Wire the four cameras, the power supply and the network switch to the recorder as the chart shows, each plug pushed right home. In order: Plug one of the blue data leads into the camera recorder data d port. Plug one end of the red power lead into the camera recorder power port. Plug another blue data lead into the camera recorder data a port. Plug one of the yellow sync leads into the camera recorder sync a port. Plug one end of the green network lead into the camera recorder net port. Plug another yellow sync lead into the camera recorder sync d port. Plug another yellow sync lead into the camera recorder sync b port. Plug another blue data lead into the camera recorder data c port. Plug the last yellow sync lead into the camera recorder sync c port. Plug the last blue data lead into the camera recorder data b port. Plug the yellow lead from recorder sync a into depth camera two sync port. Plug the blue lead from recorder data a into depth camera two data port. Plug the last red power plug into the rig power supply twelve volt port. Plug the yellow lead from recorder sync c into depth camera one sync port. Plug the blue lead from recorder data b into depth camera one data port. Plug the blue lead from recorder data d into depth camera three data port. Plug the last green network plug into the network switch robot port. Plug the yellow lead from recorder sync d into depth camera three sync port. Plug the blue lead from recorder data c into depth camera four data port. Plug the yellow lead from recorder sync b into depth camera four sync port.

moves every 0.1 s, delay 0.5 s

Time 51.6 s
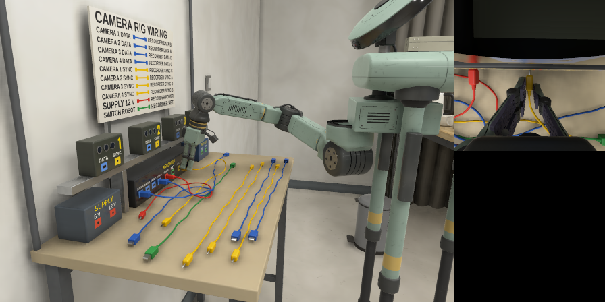C513 R462577543475597507525500597013e560538572

R498501501
R500501500
R501501500
hold
hold
R500500500500500500514
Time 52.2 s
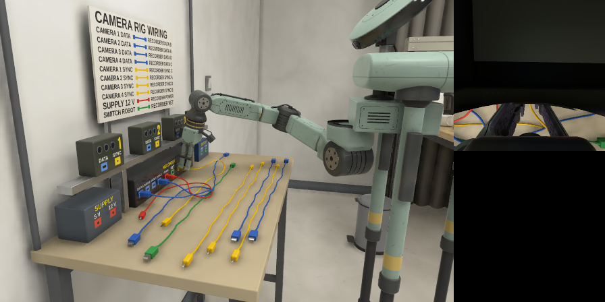C513 R460577544475597506525500597013e558538571

R500500500500500500509
hold
hold
R503495499
R507485498e504489499
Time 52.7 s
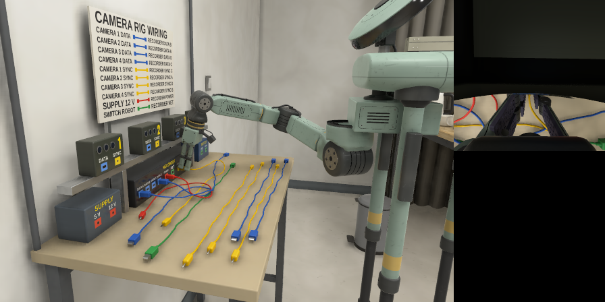C513 R460577544474596507525500597013e559538571

R511478489500497500534e506486499
R515478474500492500500e505488499
R516484460500486500500e500493498
R514491451500483499500e494497497
R509496446500481499500e486500495
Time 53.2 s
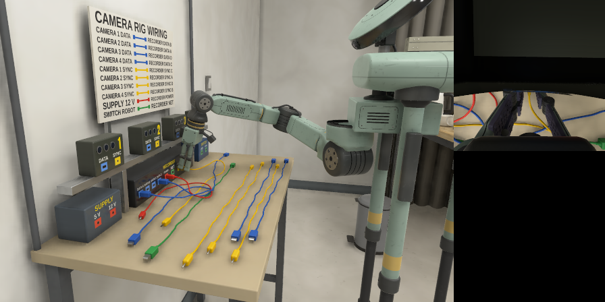C513 R461577544474596507525500597022e559538572

R503498444499481500500e479500492
R498500444499481500500e474500489
R495501444499481500500e470499485
R493501444500481500500
R493501446500482500500
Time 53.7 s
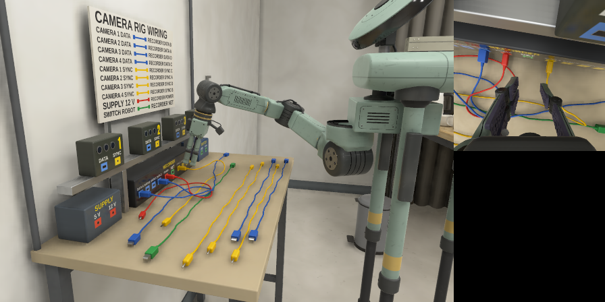C513 R468568529473596503508500600045e560533571

R493501445499481500500e466501478
R492501444499481500500e466500475
R492500445499481500500e467500473
R493501446500482500500e468502471
R493501446500482501500e470501469
